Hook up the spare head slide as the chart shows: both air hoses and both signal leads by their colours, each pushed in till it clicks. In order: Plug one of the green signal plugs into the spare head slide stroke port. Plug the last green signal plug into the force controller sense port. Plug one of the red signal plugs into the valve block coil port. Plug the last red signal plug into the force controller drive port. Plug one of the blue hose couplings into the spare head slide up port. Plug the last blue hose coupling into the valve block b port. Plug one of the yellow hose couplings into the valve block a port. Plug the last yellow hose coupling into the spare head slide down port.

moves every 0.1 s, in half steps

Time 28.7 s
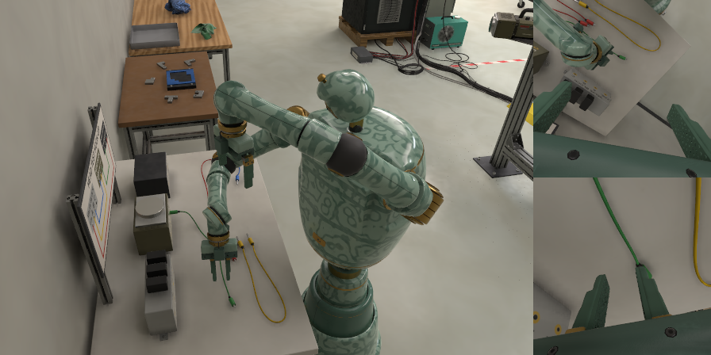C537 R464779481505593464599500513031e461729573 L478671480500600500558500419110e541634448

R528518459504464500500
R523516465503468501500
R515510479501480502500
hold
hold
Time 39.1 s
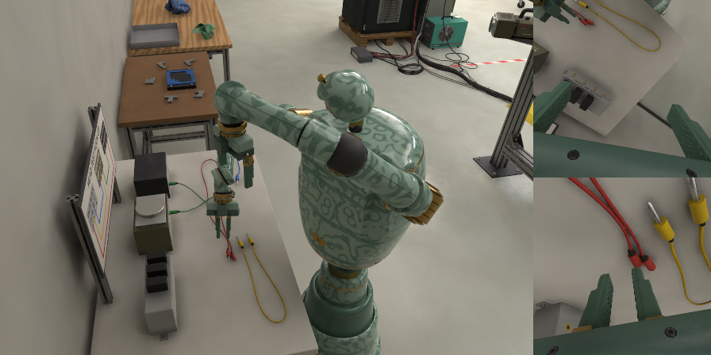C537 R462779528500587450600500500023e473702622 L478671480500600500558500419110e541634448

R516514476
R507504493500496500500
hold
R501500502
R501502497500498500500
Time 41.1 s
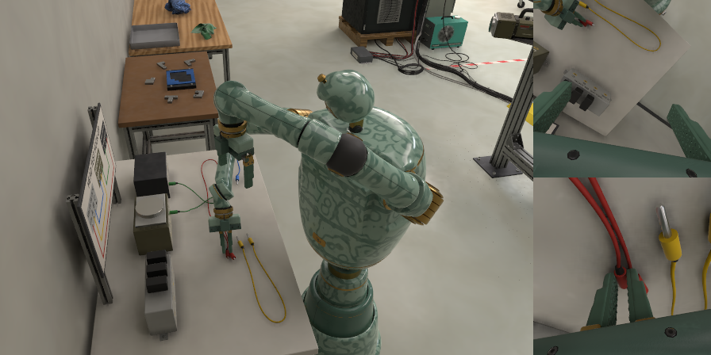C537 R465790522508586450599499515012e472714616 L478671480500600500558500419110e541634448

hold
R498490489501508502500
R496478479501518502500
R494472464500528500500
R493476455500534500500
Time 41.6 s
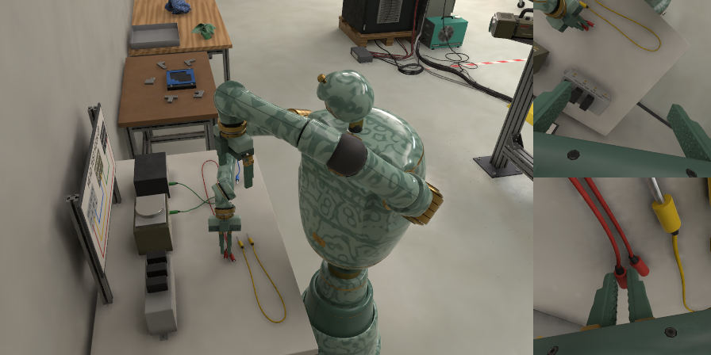C537 R464786516500587450600500500012e471716614 L478671480500600500558500419110e541634448

R490480450501536502500
R489480445499536503500
R488482444498536501500
R489484441498538501500
R489486438498538501500
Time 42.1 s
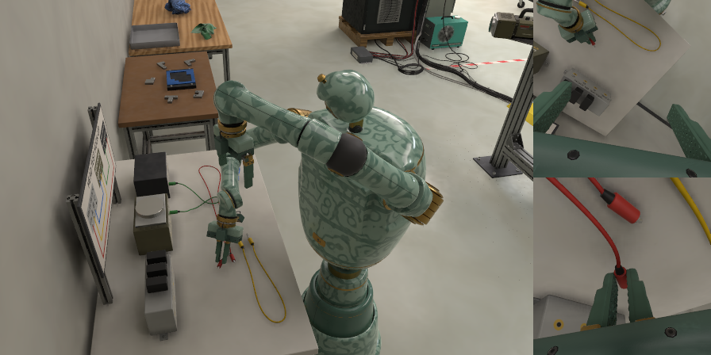C537 R460781502483586452594500467012e470728602 L478671480500600500558500419110e541634448

R489488438500536500500
R488490436501536502500
R487492435501536502500
R487494435498536501500
R487494435498536501500
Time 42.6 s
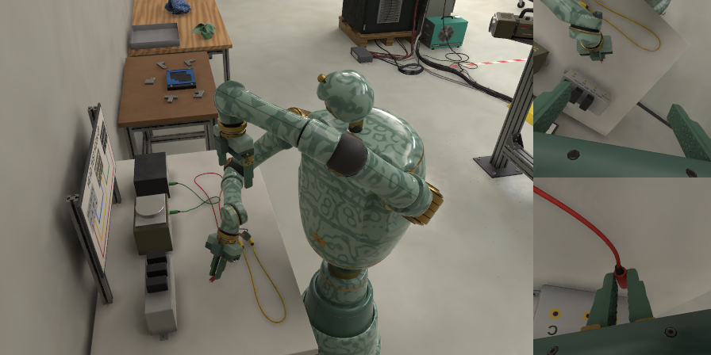C537 R457779484468586461578500438012e471740580 L478671480500600500558500419110e541634448

R487496435501536502500
R486498436501536502500
R485498434498536501500
R482498438498536501500
R482500441500536500500
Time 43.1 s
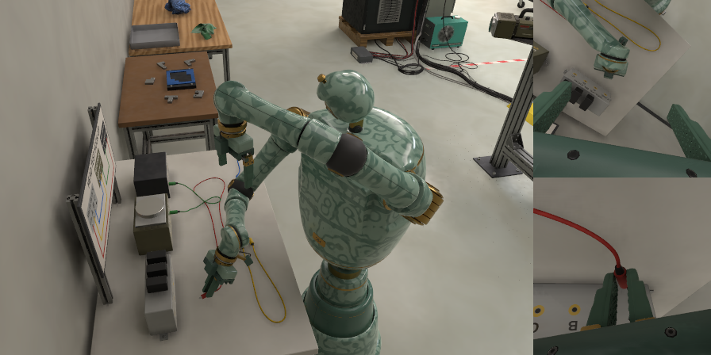C537 R452779467457586474553500415012e476745555 L478671480500600500558500419110e541634448

R481502439501536502500
R480504442499536503500
R479504447498534501500
R478504454498532501500
R482502464498526501500
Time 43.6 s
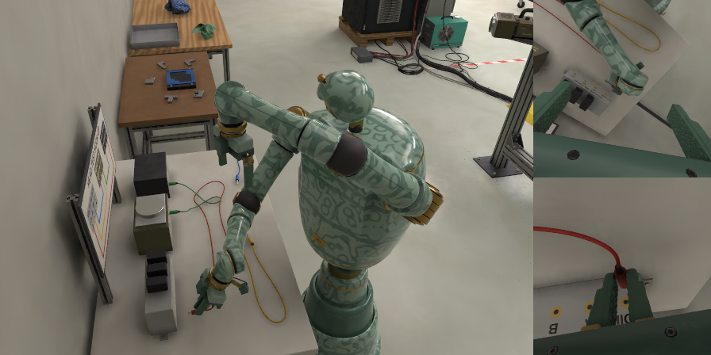C537 R446780453451586489523501403012e482741532 L478671480500600500558500419110e541634448

R490502480498514501500
hold
R498500501
hold
hold
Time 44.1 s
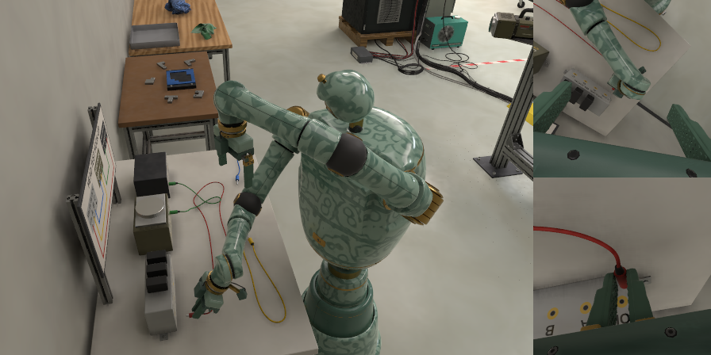C537 R445780451450586490520501402012e483739528 L478671480500600500558500419110e541634448

R475494506499502498500
R452490514e473482510
R458492512499502498500
R476496503
R483498496
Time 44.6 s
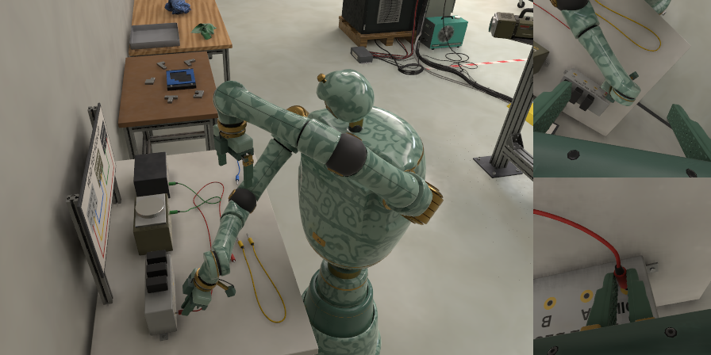C537 R437779453451587491519500402012e479736529 L478671480500600500558500419110e541634448

R483498496
R476498496
R471498495
R475498497
hold
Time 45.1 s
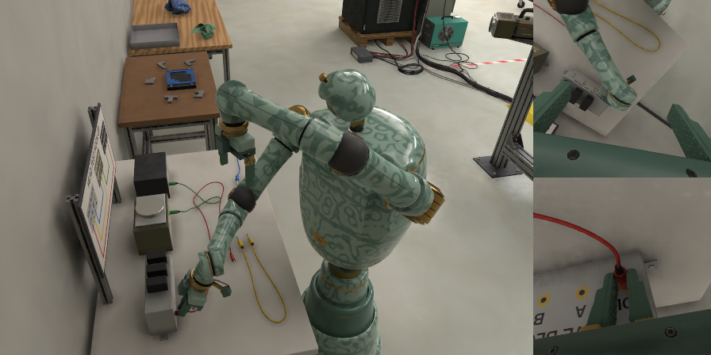C537 R435779452453588491519500402012e478733527 L479671480499600500558501419110e541634448

R491498501
R499498503
R502500503
hold
hold
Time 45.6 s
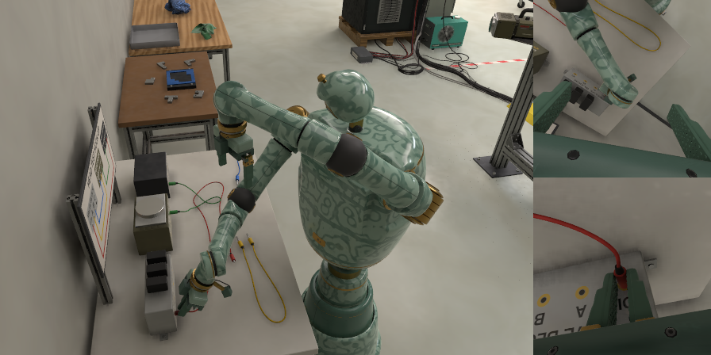C537 R435779452451587490519499402012e478735528 L478671480500600500558501419110e541634448

hold
R501500502500502500519
hold
hold
hold
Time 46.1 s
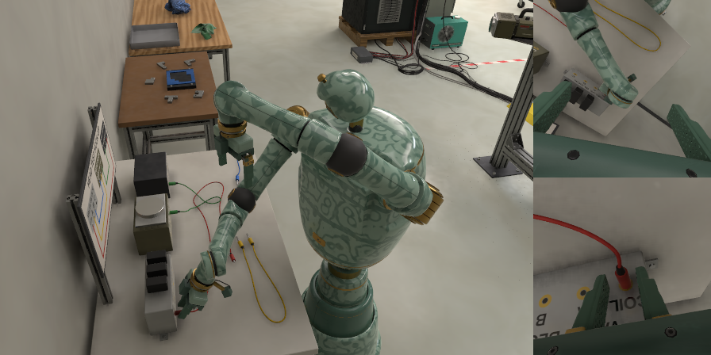C537 R435779452451587490518499402031e478735528 L478671480500600500558500419110e541634448

R503496501501498502500
R510482505500496500500
R520468513502490499500
R524472527501478497500
R527486540502468496500e482524566
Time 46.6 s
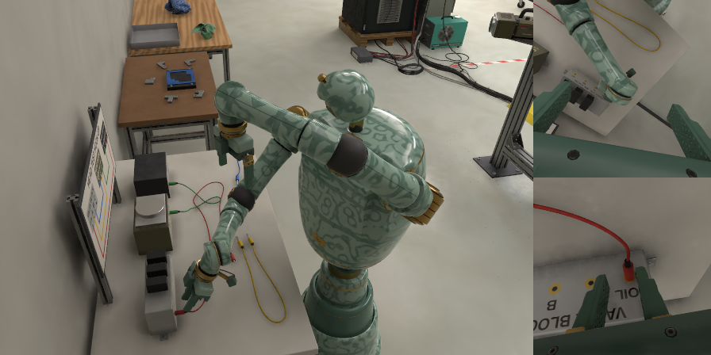C537 R439774456453587485530499405031e478738533 L478671480500600501558501419110e541634448

R526494550502462496500
R526496552504462495500
R528498556503462493500
R529500557503462493500
R528502560502460496500
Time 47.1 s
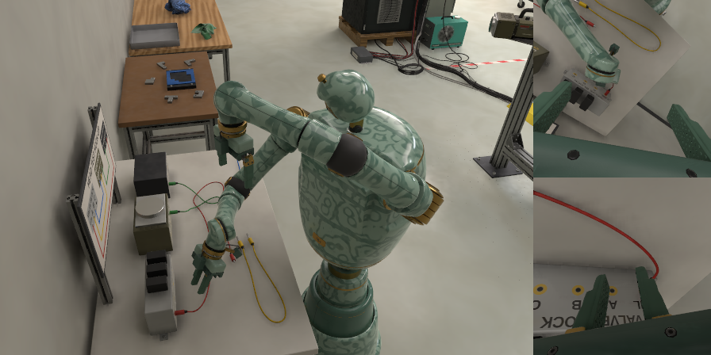C537 R446773471464589472561500421031e473742554 L478671480500600501558501419110e541634448

R528502563502460496500
R528504563504462495500
R529506565504462495500
R527508566505460497500
R528508567505460497500
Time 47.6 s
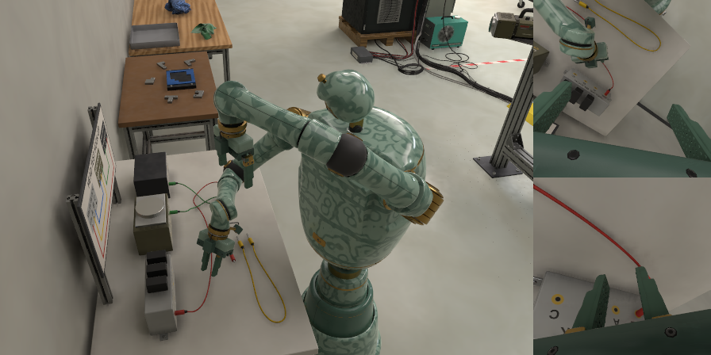C537 R453774488477590464585500448031e471740576 L478671480500600501558501419110e541634448

R527510566505462497500
R527510566504462495500
R527510566505460497500
R528510563505460497500
R527512561505462497500
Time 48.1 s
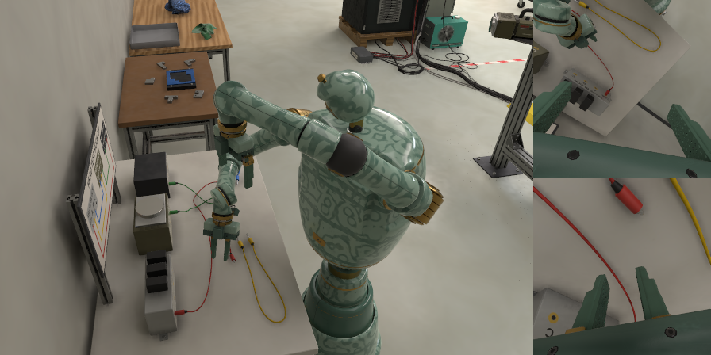C537 R461777505493592462598500481031e471733596 L478671480500600500558501419110e541634448

R526512560503462498500
R523512556504462500500
R522512554504462500500
R520512551506462499500
R518510543504466500500
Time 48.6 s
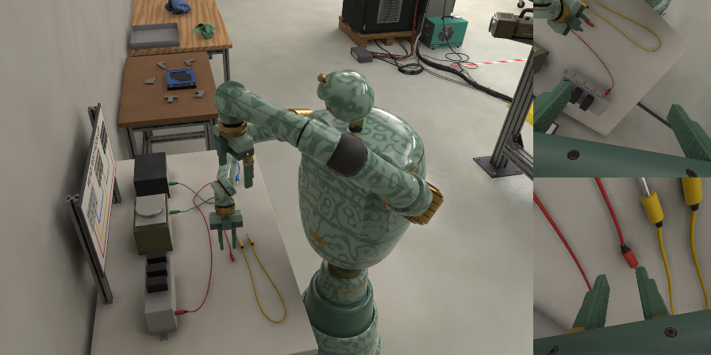C537 R467780519506594465599500516031e473724609 L478671480500600500558501419110e541634448

R512506526503478501500
R505502508502492499500
hold
hold
R505512490500492500500
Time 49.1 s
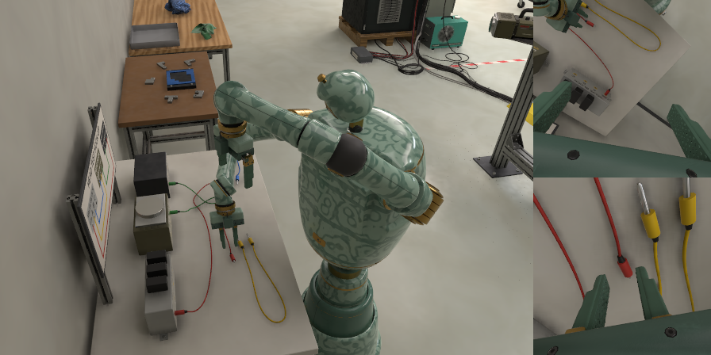C537 R468781521508594467597500523031e473722611 L478671480500600500558500419110e541634448

R509524480500484500500
R509528480501484502500
R507528484501486502500
R505530490
R502528496
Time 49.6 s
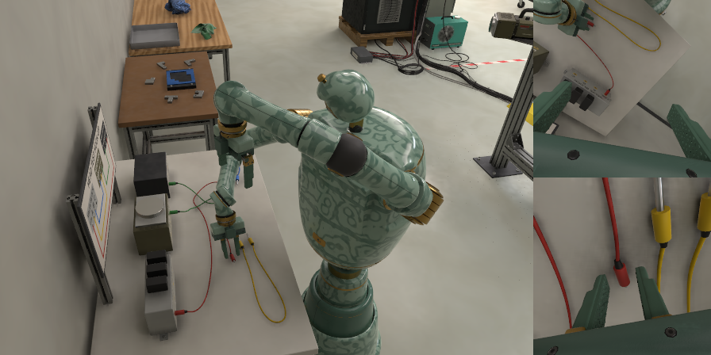C537 R469789517512594468594500534031e473729606 L478671480500600500558500419110e541634448

R501516502500500500500
R501506502
hold
hold
R500498500500500500468
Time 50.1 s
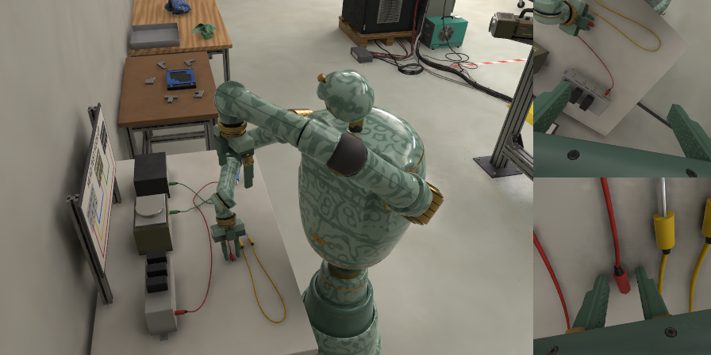C537 R469791517512594468594500534031e474730605 L478671480500600500558500419110e541634448

hold
R500500500
hold
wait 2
R497488514500506500500
R491476534498512501500
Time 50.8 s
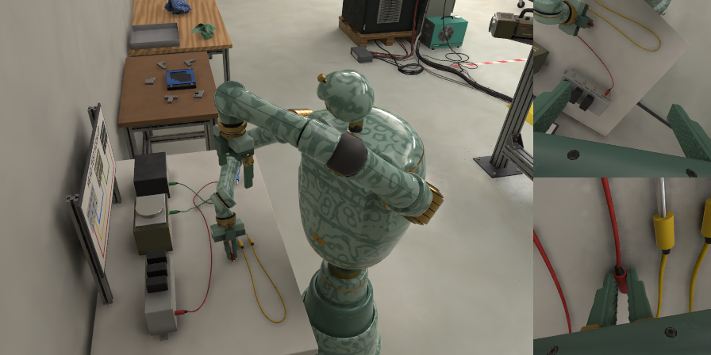C537 R469790518511594468594500533012e474729607 L478671480500600500558501419110e541634448

R482472558498522501500
R476478579500530500500
R470480592500534500500
R468482596500536500500
R468484596498536501500
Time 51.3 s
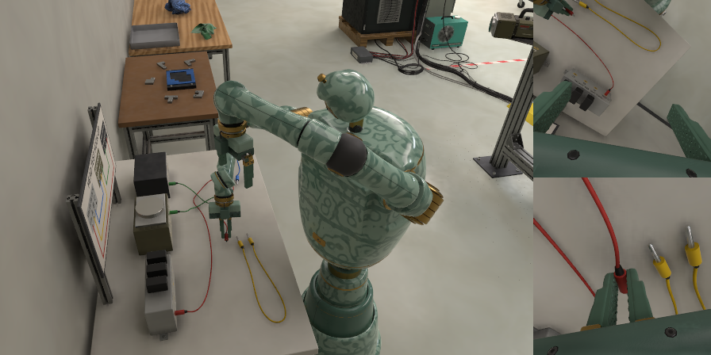C537 R462784539502594466600500506012e476706623 L478671480500600500558501419110e541634448

R465486595498536501500
R465488595500536500500
R464490596500536500500
R462492594500536500500
R462492594500538500500
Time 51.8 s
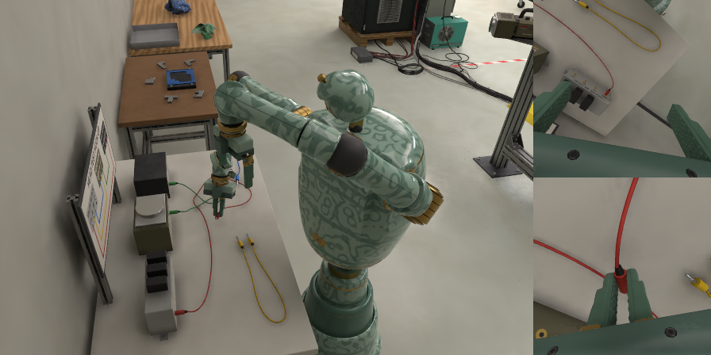C537 R453782564490594467596500472012e475674626 L478671480500600500558501419110e541634448

R461492595500538500500
R458494595499536503500
R456496591501536502500
R456496591500538500500
R455496590500536500500
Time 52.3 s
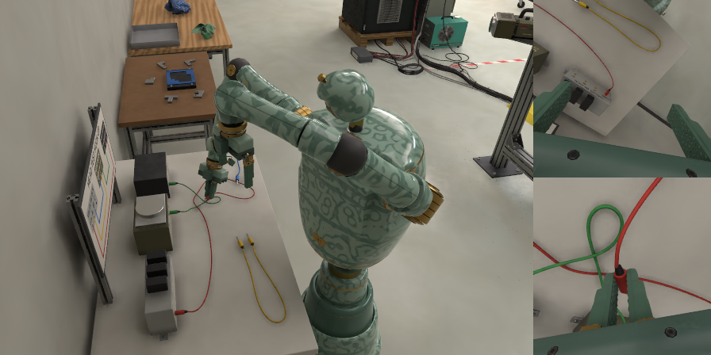C537 R442781589479594472581500441012e474661621 L478671480500600500558500419110e541634448

R451496587501536502500
R447498585501536502500
R445498586500536500500
R444498584500536500500
R443500583500538500500
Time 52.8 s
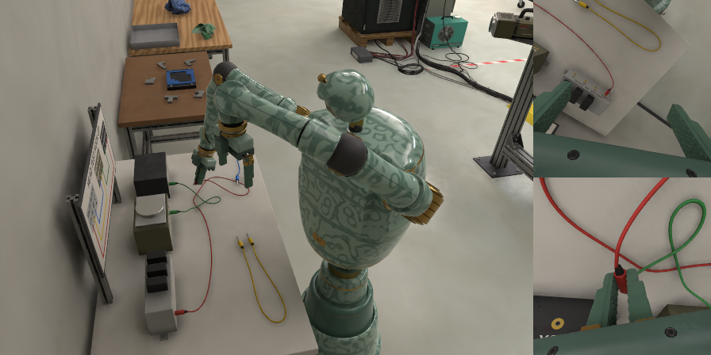C537 R428781613472594481556500417012e464661609 L478671480500600500558500419110e541634448

R440500580501538502500
R437502577501536502500
R442502569500532500500
R447502559500528500500e488544500
R455500545501524502500e497534511
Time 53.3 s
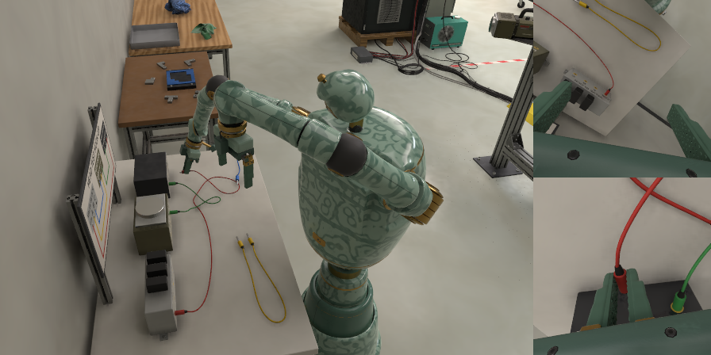C537 R413782633468594490528499404012e459672605 L478671480500600500558501419110e541634448

R466500536501518502500e501526509
R482500521501510502500
hold
hold
hold
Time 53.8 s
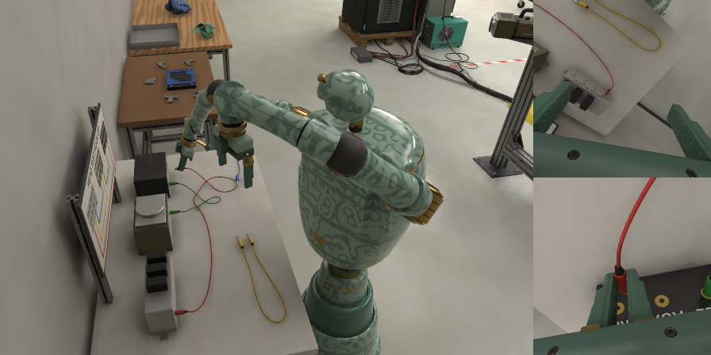C537 R408782637467594493520500402012e459675606 L478671480500600500558500419110e541634448

hold
hold
R500498500
R501498502
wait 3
R487498506e501510506
R471496511e499522506
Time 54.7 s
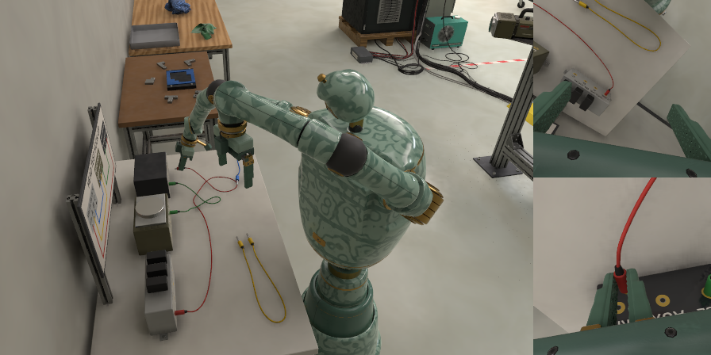C537 R407782638467594493520500402012e459676606 L478671480500600500558500419110e541634448

R468496513e499528503 Le499502498
R474498512
R485498507
hold
hold
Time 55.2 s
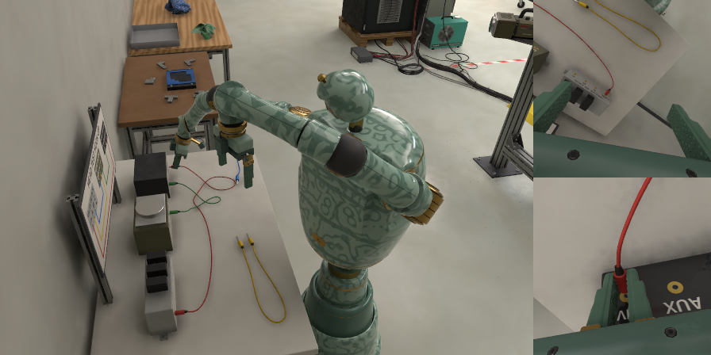C537 R402781641467594493520500402012e458681607 L478671480500600500558500419110e541634448

R500498500
R497498502499500498500e505504508
R489500497e509508514
R484500493e511510521
R481504488497498499500e522520536
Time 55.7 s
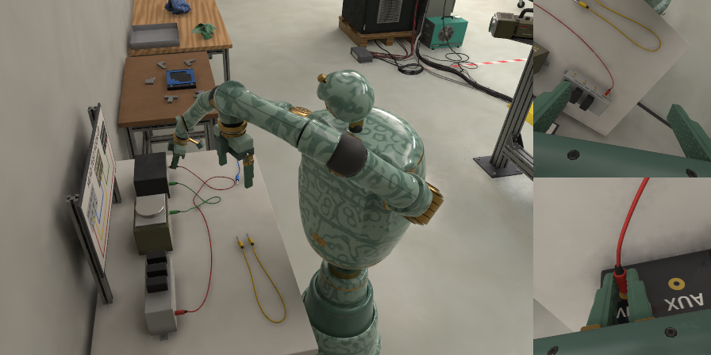C537 R400782640468594493520500402012e460682609 L478671480500600500558501419110e541634448

R474500493498498501500e534526547
R476494499499500503500e523520533
Re513506513
R492494503501502506500
R505494504
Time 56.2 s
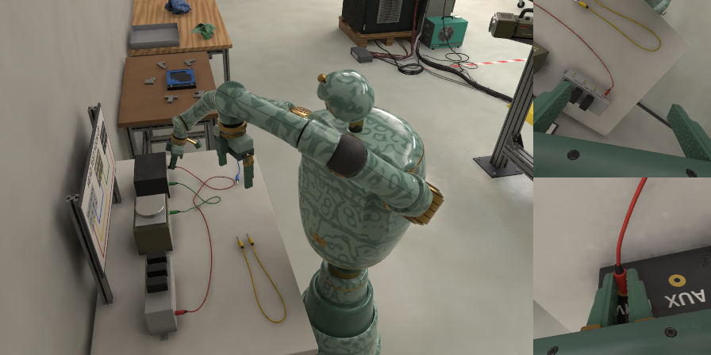C537 R398782640469595493520499402012e465685616 L478671480500600500559500419110e541634448

hold
R504494502
hold
hold
R504496502501500502520
hold
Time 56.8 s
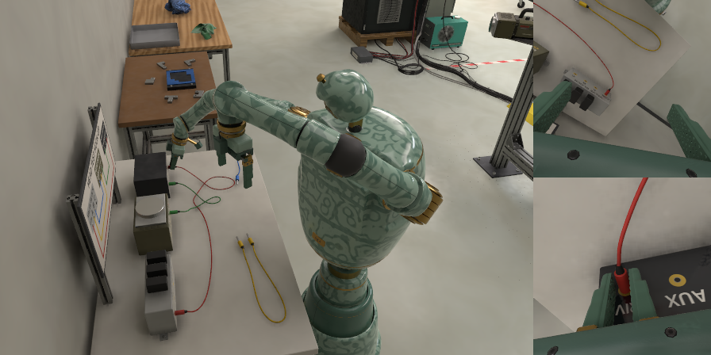C537 R398782640467594493520500402032e466683617 L478671480500600500558500419110e541634448

hold
hold
R502498499500498500500
R513482501500496500500
R527466505500492500500
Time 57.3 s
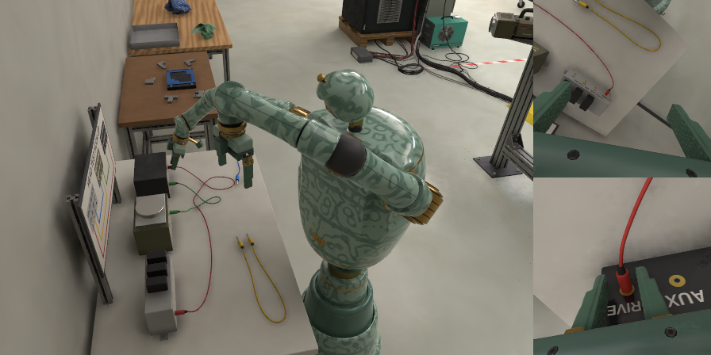C537 R400780641467594493521500402032e467681618 L478671480500600500558500419110e541634448

R543468504500482500500
R557480504500470500489
R568490502500464500500
R571494500500462500500
R573496499499462498500
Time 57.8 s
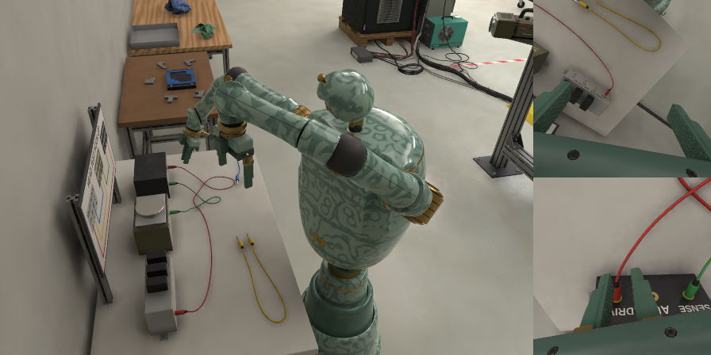C537 R414775640469594484546500411021e474670624 L478671480500600500558500419110e541634448

R576498497501460497500
R577500499502460499500
R579504498500462500500
R579506498499462498500
R579506498499462498500
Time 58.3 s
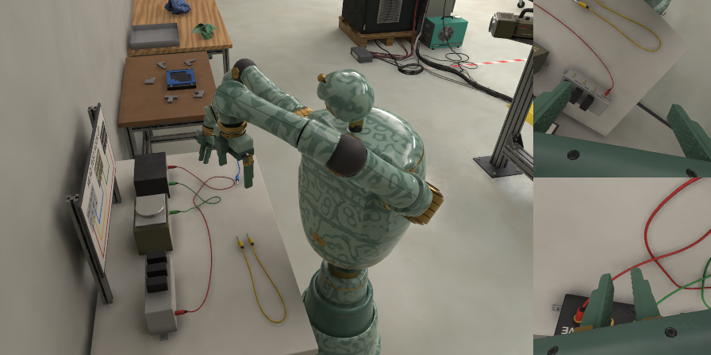C537 R434776639477594474574500433021e481665628 L478671480500600500558500419110e541634448

R578508496502462499500
R578510496502462499500
R576512497499462498500
R573512496499462498500
R569512497499462498500
